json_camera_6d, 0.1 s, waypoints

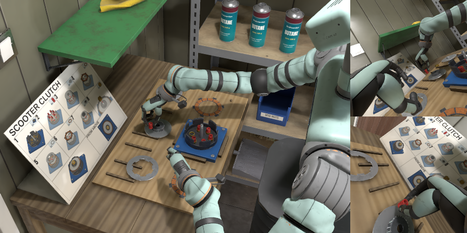R -84 24 1397, -5 80 60, -99 2 -10, 2, tips 13 30 104, 13 52 105, 5 37 55. L 2 140 1213, -15 12 98, 55 84 -2, 19, tips 14 -18 90, 14 -62 91, 5 -37 63. Base. Camera 1043, 0 -73 -68
{"right": {"position": [-0.084, 0.024, 1.397], "rotation": [0.093, 0.605, -0.790, -0.995, 0.020, -0.101], "gripper": 0.002, "thumb": [0.013, 0.030, 0.104], "index": [0.013, 0.052, 0.105], "middle": [0.005, 0.037, 0.055]}, "left": {"position": [0.002, 0.140, 1.213], "rotation": [0.824, -0.533, 0.193, 0.547, 0.837, -0.022], "gripper": 0.019, "thumb": [0.014, -0.018, 0.090], "index": [0.014, -0.062, 0.091], "middle": [0.005, -0.037, 0.063]}, "base": [0.000, 0.000, 0.000]}

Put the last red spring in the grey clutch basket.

{"right": {"position": [-0.047, 0.017, 1.380], "rotation": [0.318, 0.561, -0.764, -0.948, 0.182, -0.261], "gripper": 0.000, "thumb": [0.013, 0.036, 0.102], "index": [0.014, 0.044, 0.103], "middle": [0.005, 0.037, 0.054]}, "left": {"position": [0.002, 0.140, 1.212], "rotation": [0.819, -0.539, 0.195, 0.554, 0.832, -0.026], "gripper": 0.020, "thumb": [0.014, -0.017, 0.090], "index": [0.014, -0.062, 0.091], "middle": [0.004, -0.037, 0.062]}, "base": [0.000, 0.000, 0.000]}
